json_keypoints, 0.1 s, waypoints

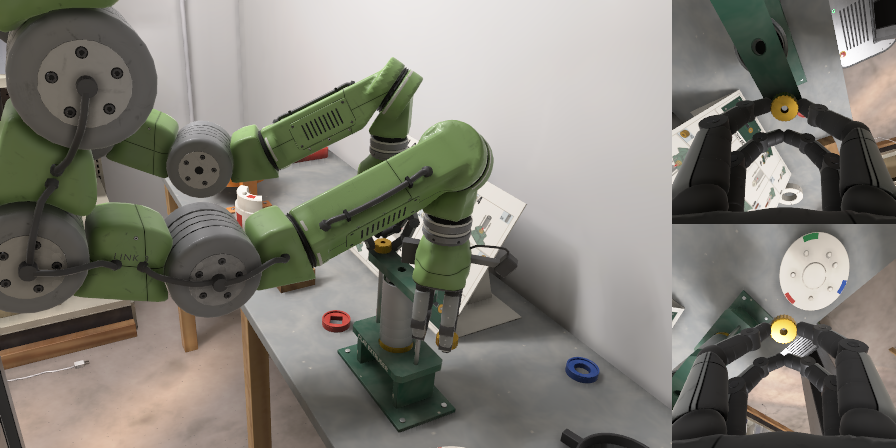R 475 -222 231, 0 0 -100, -69 -72 0, 23, tips 19 -19 146, 18 20 146, -18 6 141, -18 -6 142. L 534 15 246, -1 0 -100, -90 44 1, 23, tips 19 20 146, 18 -20 146, -18 -6 141, -18 6 141. Base. Camera 24 -776 756, 42 78 -46, 89 -46 2
{"right": {"points": [474.8, -222.3, 351.4, 489.8, -206.8, 231.4, 459.9, -237.8, 231.4], "thumb": [18.8, -19.5, 145.9], "index": [18.4, 19.6, 146.3], "middle": [-18.4, 5.6, 141.3], "ring": [-18.4, -5.8, 141.5]}, "left": {"points": [535.0, 15.1, 365.7, 514.5, 24.2, 245.8, 553.4, 5.2, 245.5], "thumb": [18.6, 19.8, 146.0], "index": [18.4, -19.6, 145.8], "middle": [-18.4, -5.6, 141.4], "ring": [-18.4, 5.8, 141.2]}, "base": [0.0, 0.0, 0.000]}

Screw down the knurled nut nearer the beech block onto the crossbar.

{"right": {"points": [476.0, -221.7, 351.5, 485.8, -211.6, 231.5, 466.1, -231.9, 231.5], "thumb": [18.7, -2.8, 139.2], "index": [18.9, -6.0, 135.7], "middle": [-18.4, -4.0, 136.7], "ring": [-18.4, 3.1, 137.5]}, "left": {"points": [542.0, 11.1, 365.4, 533.0, 22.3, 245.4, 550.0, -1.5, 245.5], "thumb": [18.4, 2.2, 139.0], "index": [18.4, 4.0, 135.9], "middle": [-18.4, 3.0, 136.4], "ring": [-18.4, -2.6, 137.0]}, "base": [0.4, 0.2, 0.000]}
